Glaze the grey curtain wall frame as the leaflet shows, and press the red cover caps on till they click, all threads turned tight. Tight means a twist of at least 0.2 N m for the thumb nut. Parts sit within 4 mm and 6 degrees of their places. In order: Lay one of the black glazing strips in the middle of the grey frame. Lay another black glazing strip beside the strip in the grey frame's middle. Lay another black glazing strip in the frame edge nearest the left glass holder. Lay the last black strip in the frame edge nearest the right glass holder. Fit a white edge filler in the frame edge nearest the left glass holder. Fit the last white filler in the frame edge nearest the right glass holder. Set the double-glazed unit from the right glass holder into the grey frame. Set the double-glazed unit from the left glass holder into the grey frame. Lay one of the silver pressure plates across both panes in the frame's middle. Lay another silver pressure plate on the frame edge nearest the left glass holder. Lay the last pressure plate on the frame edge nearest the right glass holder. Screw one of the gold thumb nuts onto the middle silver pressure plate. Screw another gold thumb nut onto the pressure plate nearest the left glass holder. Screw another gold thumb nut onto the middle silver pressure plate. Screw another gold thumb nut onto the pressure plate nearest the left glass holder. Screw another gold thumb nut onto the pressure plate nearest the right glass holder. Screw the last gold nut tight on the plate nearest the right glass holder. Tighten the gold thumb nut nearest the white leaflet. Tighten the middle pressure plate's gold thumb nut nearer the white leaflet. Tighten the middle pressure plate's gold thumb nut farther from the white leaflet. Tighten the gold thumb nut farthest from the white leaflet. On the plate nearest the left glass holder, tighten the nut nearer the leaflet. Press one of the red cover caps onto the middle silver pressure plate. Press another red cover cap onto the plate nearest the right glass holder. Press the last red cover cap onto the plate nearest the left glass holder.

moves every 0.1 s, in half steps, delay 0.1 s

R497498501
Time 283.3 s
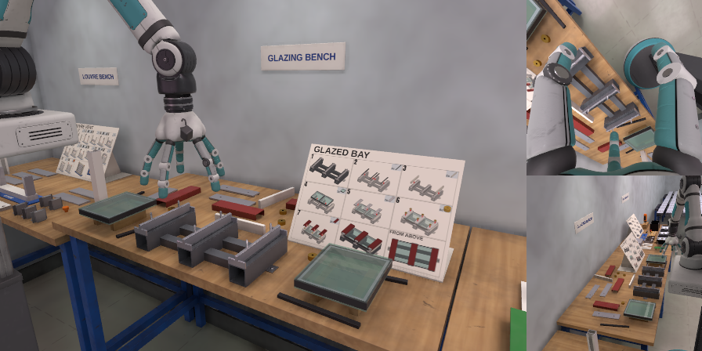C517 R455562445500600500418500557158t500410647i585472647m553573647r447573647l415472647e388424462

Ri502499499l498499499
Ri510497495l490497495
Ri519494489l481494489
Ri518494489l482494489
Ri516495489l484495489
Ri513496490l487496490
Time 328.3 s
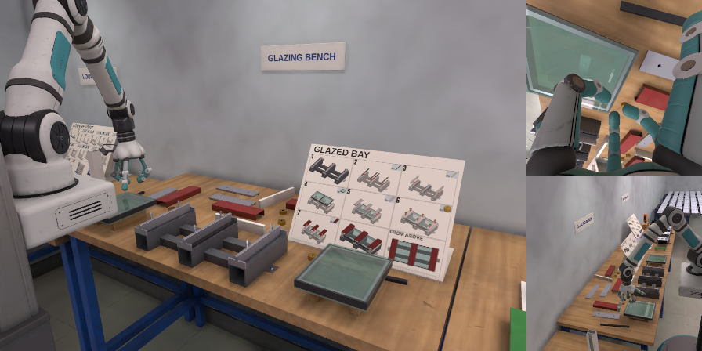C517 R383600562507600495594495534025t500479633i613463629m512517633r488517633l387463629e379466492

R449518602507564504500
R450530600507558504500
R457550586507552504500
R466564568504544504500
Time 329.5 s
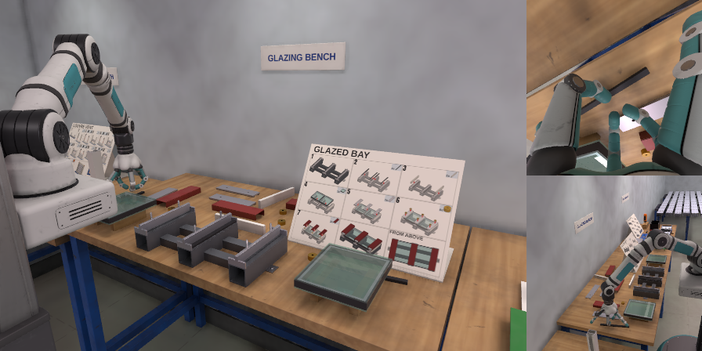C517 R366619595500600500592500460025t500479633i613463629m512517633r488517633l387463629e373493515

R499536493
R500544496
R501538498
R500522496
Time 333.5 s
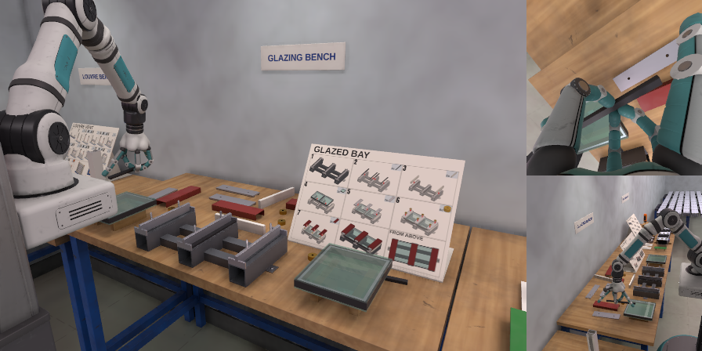C517 R381594577483598511588520457011t500487631i611464630m508512632r492512632l392465634e383468494

R578496407509504518500
R578498405509504518500
R578498405508504520500
R578498405510504521500
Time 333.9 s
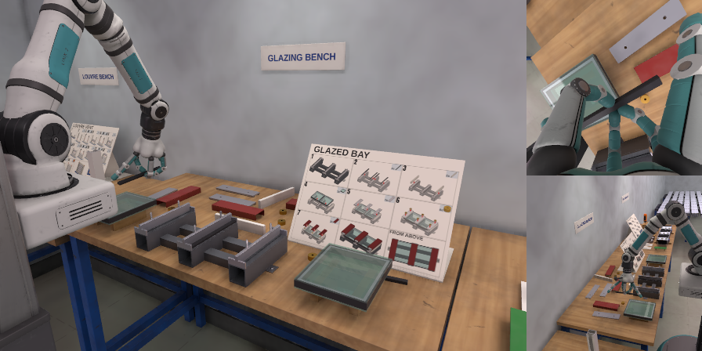C517 R397593557471594519583535456011t500487631i611464630m508512632r492512632l392465634e393460481

R578500407511502519500
R576500406509502518500
R576500406507502517500
R578502407507504517500
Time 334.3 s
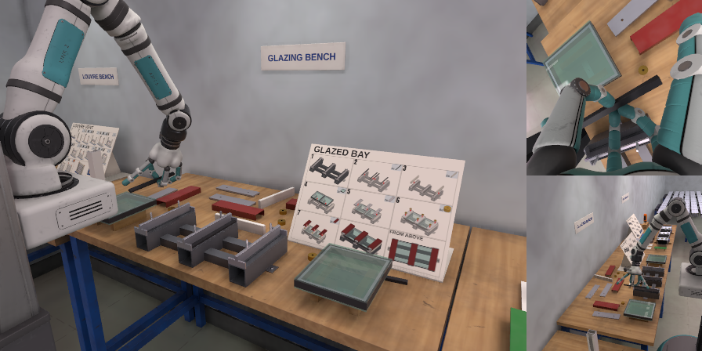C517 R413593538458587527575550457011t500487631i611464630m508512632r492512632l392465634e402457472

R578504407507504517500
R576508406505502516500
R574516409506500514500
R563534422505500512500
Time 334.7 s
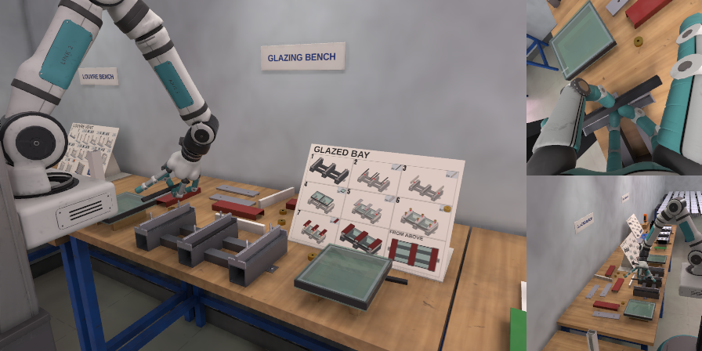C517 R429594519449579533567561459011t500488631i611464630m508512632r492512632l392465634e415459465

R548552439504502511500
R526560466
R509554487501500503500
R499532497
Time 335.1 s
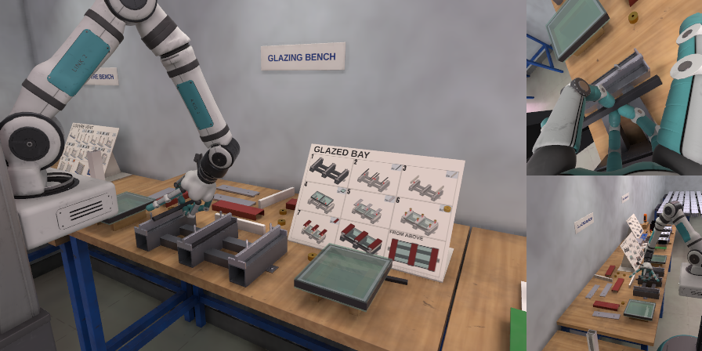C517 R438605508444574536562567460011t500488631i611464630m508512632r492512632l392465634e430467463

hold
hold
R498498499
hold
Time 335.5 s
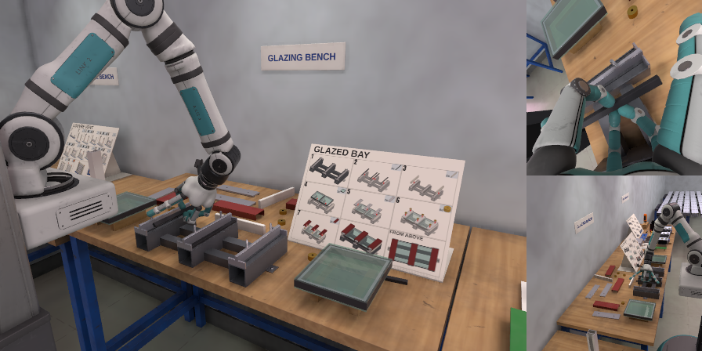C517 R438608508444574536562567460011t500488631i611464630m508512632r492512632l392465634e433470464

hold
hold
R498498499
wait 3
R489502508501500498500
R479504516504500497500
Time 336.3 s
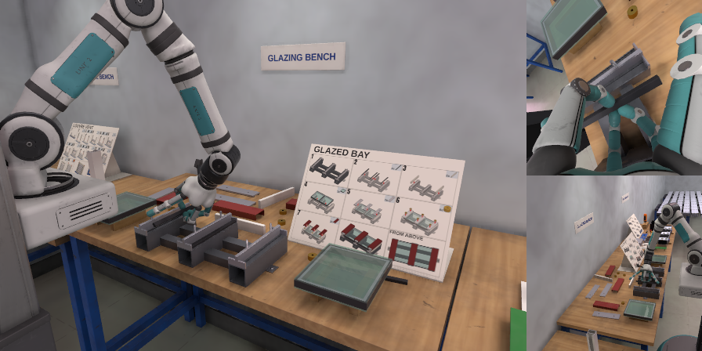C517 R438608508444574536562567460011t500488631i611464630m508512632r492512632l392465634e433470464

R472506520506500496500
R472506520507502495500
R479512516506502496500
R485514508
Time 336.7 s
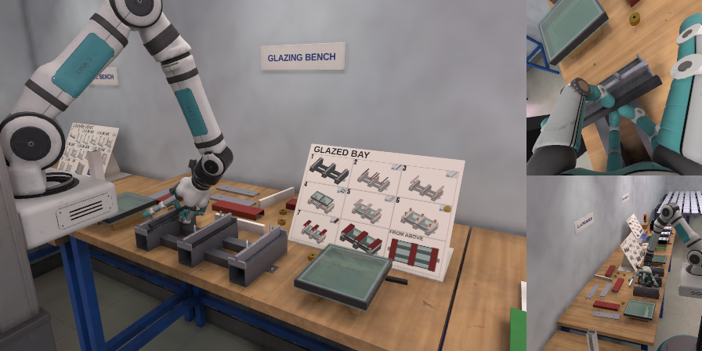C517 R433609513446574539564567462011t500488631i611464630m508512632r492512632l392465634e431470467

R488512496503500499500
R492504489
R496502491500500500500
R498502495496500503500
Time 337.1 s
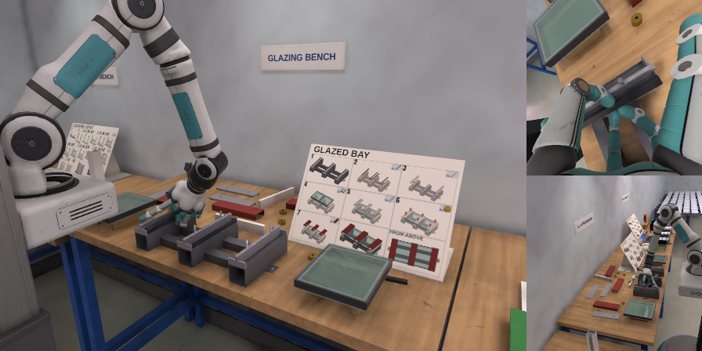C517 R430612513447574541565567463011t500488631i611464630m508512632r492512632l392465634e431471468

R499506497494500504500
R498508499493500505500
R498508499493500505500
R499506497494500504500
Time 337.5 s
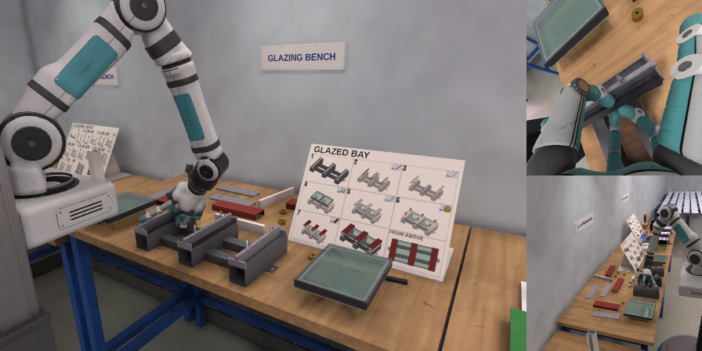C517 R430613513445574538563567461011t500488631i611464630m508512632r493512632l392465634e433472469

hold
hold
hold
R496500500t500502499m499499500r501498499l499500499
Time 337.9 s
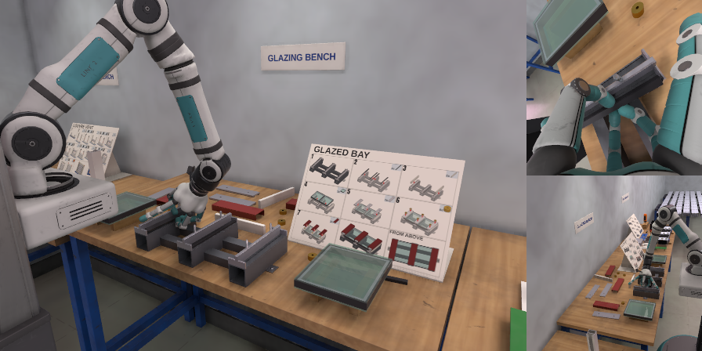C517 R430614513443574536562567459011t500488631i611464630m508512632r493512632l392465634e433473470

Rt500499500m500499500r500499500l499500500
Rm501500500r500501500
Rm501501500r499501500
Rt500499500l499500500
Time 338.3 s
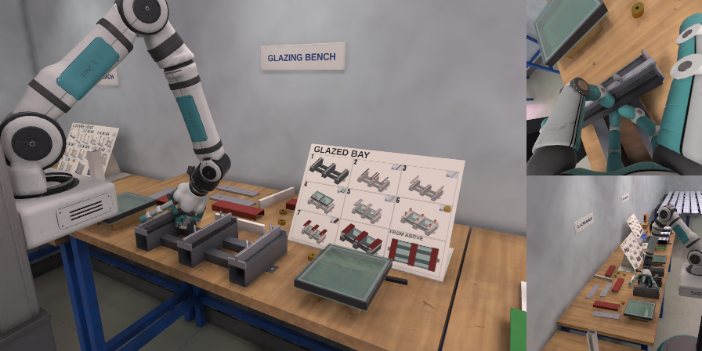C517 R430614513443574536562567459012t500487631i611464630m508512632r492512632l393465634e433473470

Rt500498500m501502500r499501500l502500502
R499492497496500494500t500493501m504505500r496505500l501500501
R502484496495498488500t500491502i501500499m505505501r495505501l498499498
R495476502490498479500m503504501l495499496
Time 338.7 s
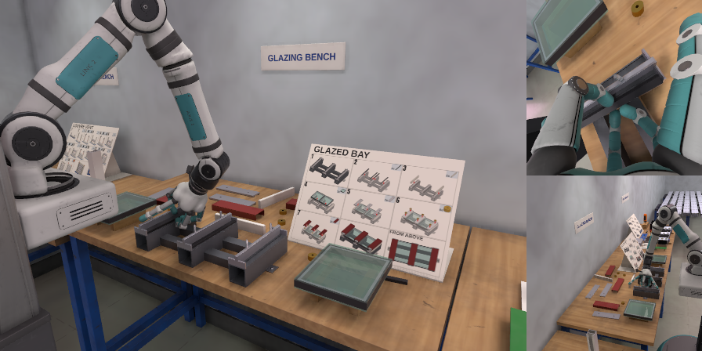C517 R430613512445576535564565458019t500483631i611464630m510515632r490515632l393465635e432472470

R485478508484498474500t500497501m501501501r498501501
R481494511483500471500l496499496
R481510511483500471500t500501500
R485512508486500475500i501500500
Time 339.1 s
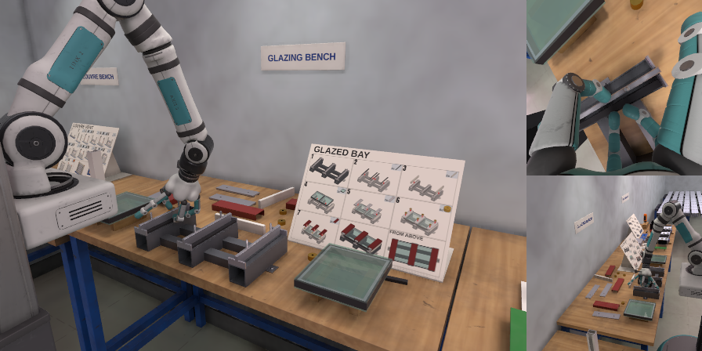C517 R428611514460588525574547452026t500478632i612464629m512517633r487517633l389464631e421464470

R488502505487500480500
R487496503489500486500r500500501l499500499
R489492504492500489500
R492498503495500493500
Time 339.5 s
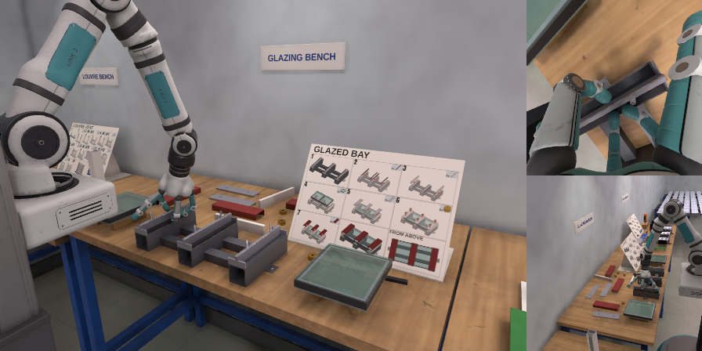C517 R426612515473595517580531449025t500479632i613463629m512517633r488517633l388464629e413461472

R496508500
R499508497
hold
R498502499502500501500
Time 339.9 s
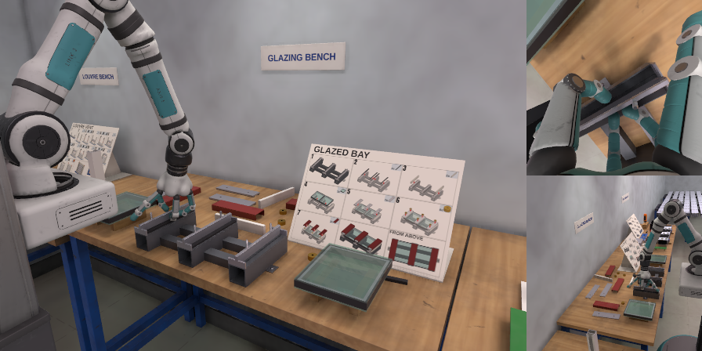C517 R426613516476596515581529448024t500479632i613463629m512516632r488516632l387464629e411461473

Rm501501501r500501501
hold
hold
Rr500501501
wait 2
Rm501502502
R499500497r500502502
R499484497
R503460495
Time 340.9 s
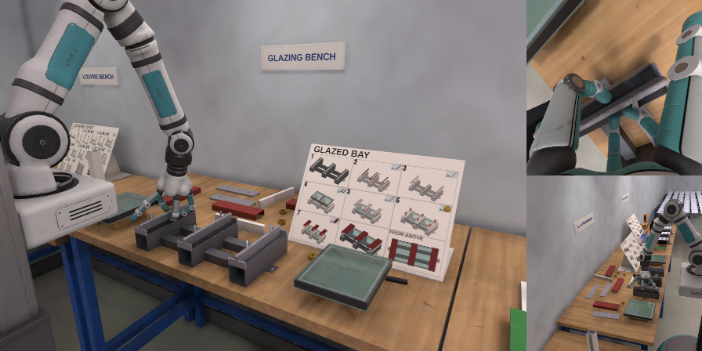C517 R425612516476596515581529448025t500479632i613463629m512516632r488516632l387464629e411461473

R512434490497506501500m501500500r500499500
R523420485494514499500m500499499r500499499
R549434469489522499500
R578458451487530500500
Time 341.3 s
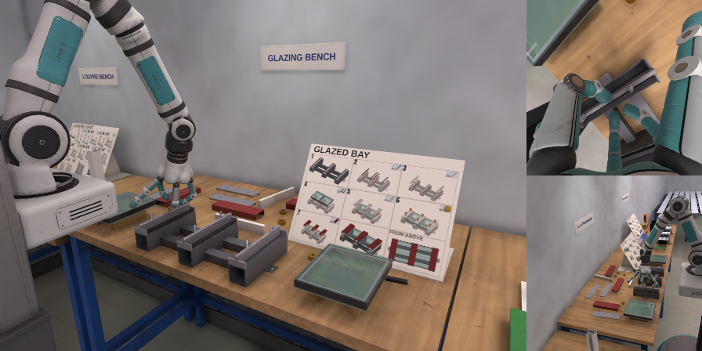C517 R428600514477596515578528444026t500479632i613463629m513517633r488517633l387464629e405455464

R593480443484536501500
R596490441483540498500
R596494441481542497500
R596496441480544495500
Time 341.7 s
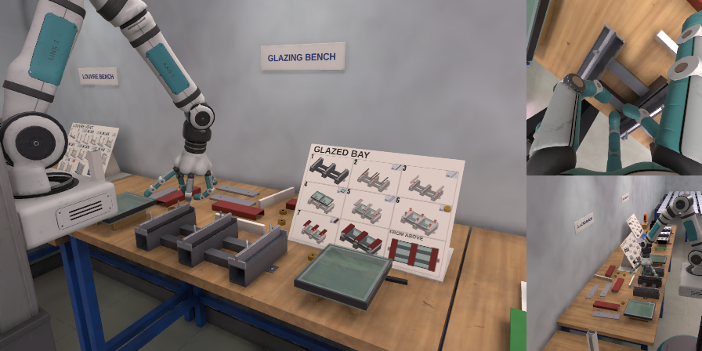C517 R446595503480597510561520423025t500479632i613463629m513517633r488517633l387464629e407454458

R596500441481546493500
R596500441483546494500
R596500441483544494500
R595502440484540492500
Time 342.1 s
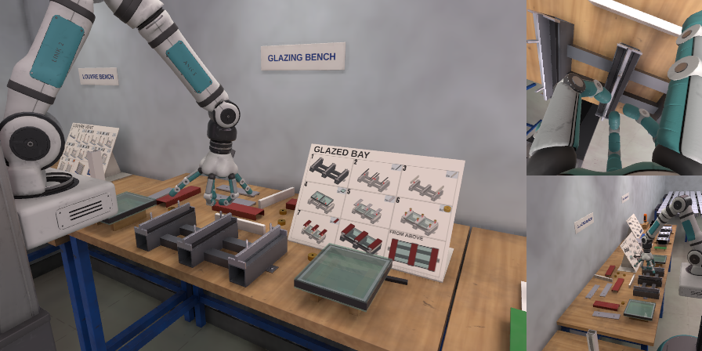C517 R467594491485599503533508406025t500479632i613463629m513517633r488517633l387464629e415457456

R592502441488534492500
R587500445490530493500
R571500457491522496500
R549500469495514497500
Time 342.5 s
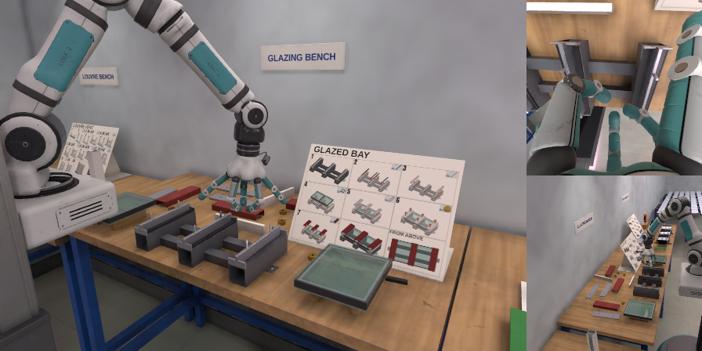C517 R487594478489599497507498400025t500479632i613463629m513517633r488517633l387464629e425461454

R527500482497506496500
hold
hold
hold
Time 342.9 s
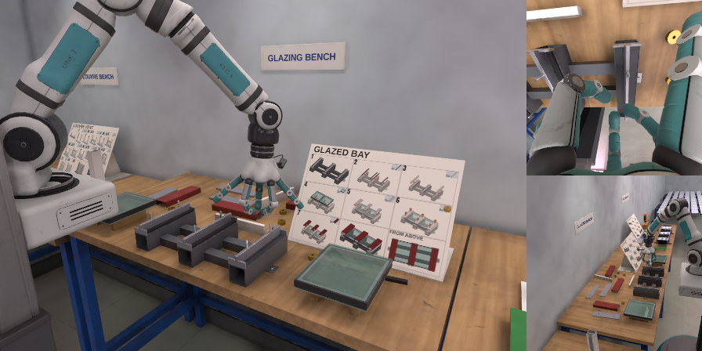C517 R494594474491599495500495400025t500479632i613463629m513517633r488517633l387464629e428463453

hold
hold
B500497500
B499487500
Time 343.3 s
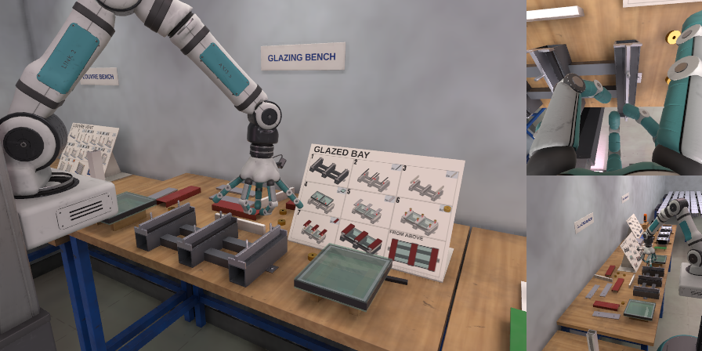C517 R494594474491599495500495400025t500479632i613463629m513517633r488517633l387464629e428463453

B498472500
B498458499
R506500492 B498450499
B497449499
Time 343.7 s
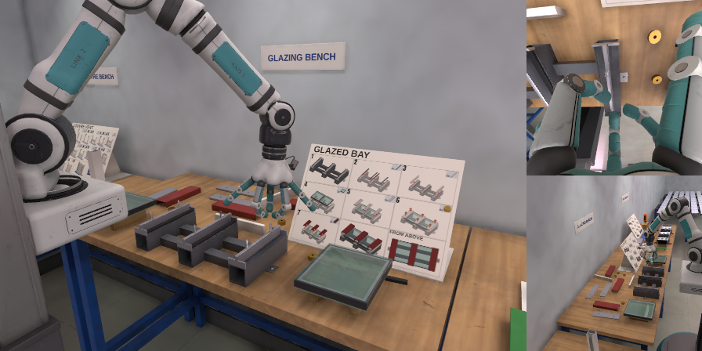C517 R504594466491599495500495400025t500479632i613463629m513517633r488517633l387464629e437463447

B497455500
B498466500
B499482500
hold
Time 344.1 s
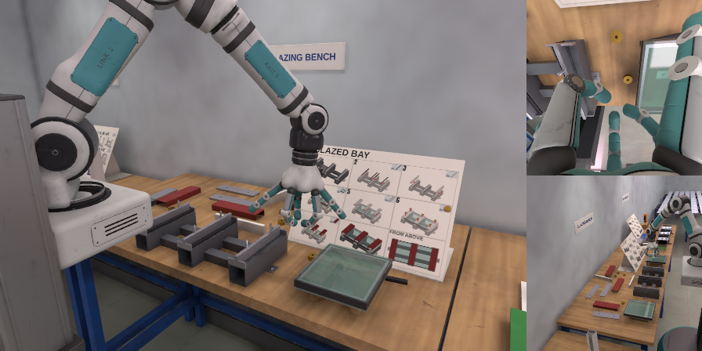C517 R520594455491599495500495400025t500479632i613463629m513517633r488517633l387464629e452463436

hold
hold
hold
hold
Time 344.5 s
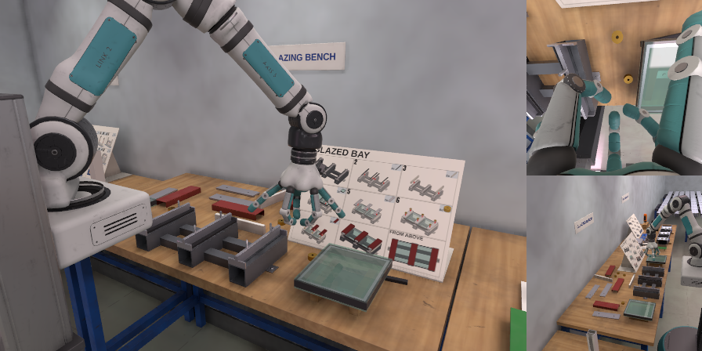C517 R518594456491599495500495400025t500479632i613463629m513517633r488517633l387464629e453463435

hold
hold
hold
R518498486498502499500
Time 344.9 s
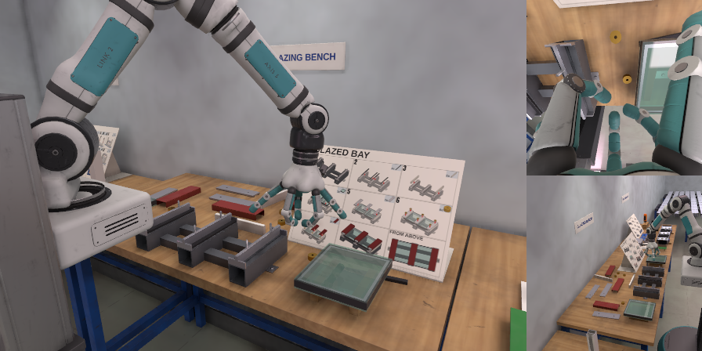C517 R519594456491599495500495400025t500479632i613463629m513517633r488517633l387464629e453463435

R540498473498508499500
R562500459496520496500
R581500449491532491500
R591498442487542489500
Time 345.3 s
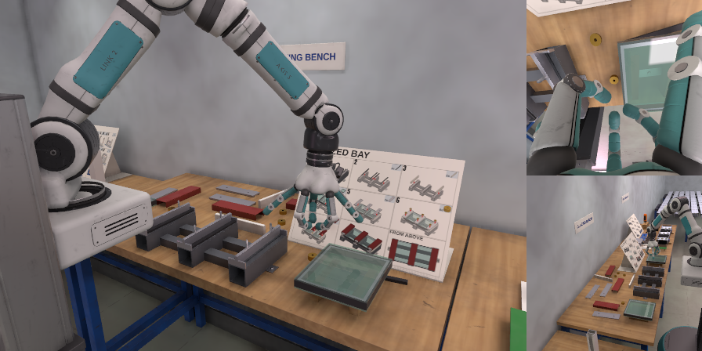C517 R529594449492599493490492401025t500479632i613463629m513517633r488517633l387464629e457466434

R594498440487548487500
R597498439486554482500
R597498439486558482500
R597498439487556480500
